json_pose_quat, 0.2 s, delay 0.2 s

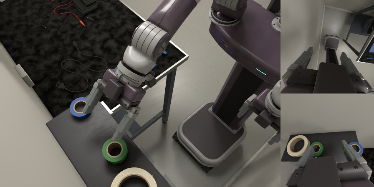R 730 -57 88, 76 10 -64, 13 -99 1, 94. L 394 189 -11, 0 0 -100, 0 -100 0, 94. Camera 790 185 606, -30 -41 -86, -77 64 -3
{"right": {"position": [0.730, -0.057, 0.088], "rotation": [0.026, -0.904, -0.063, -0.422], "gripper": 0.094}, "left": {"position": [0.394, 0.189, -0.011], "rotation": [0.001, 1.000, 0.000, -0.001], "gripper": 0.094}}

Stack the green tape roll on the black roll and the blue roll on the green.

{"right": {"position": [0.718, -0.141, 0.076], "rotation": [0.017, -0.907, -0.042, -0.419]}, "left": {"position": [0.395, 0.189, -0.011], "rotation": [0.000, 1.000, 0.000, -0.001]}}
